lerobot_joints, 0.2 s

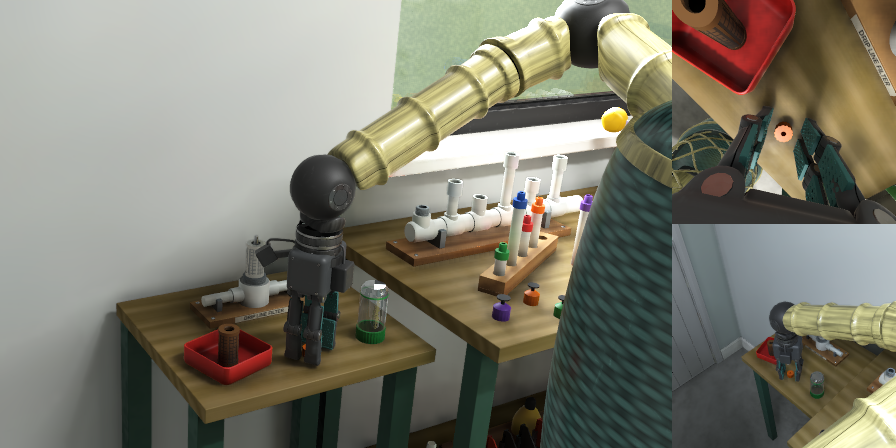R joints 108 24 62 115 -83 -65 -123, 614 24 22, 1 0 -100, 47 -88 0, 40. Torso joints 403. Camera -259 755 646, 70 -61 -36, -63 -77 7
{"j1.pos": 108.1, "j2.pos": 24.5, "j3.pos": 61.6, "j4.pos": 115.2, "j5.pos": -83.4, "j6.pos": -64.6, "j7.pos": -122.8, "grip.pos": 36, "t1.pos": 402.9}

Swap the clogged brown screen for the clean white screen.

{"j1.pos": 108.1, "j2.pos": 24.5, "j3.pos": 61.6, "j4.pos": 115.2, "j5.pos": -83.4, "j6.pos": -64.5, "j7.pos": -122.8, "grip.pos": 11, "t1.pos": 402.9}
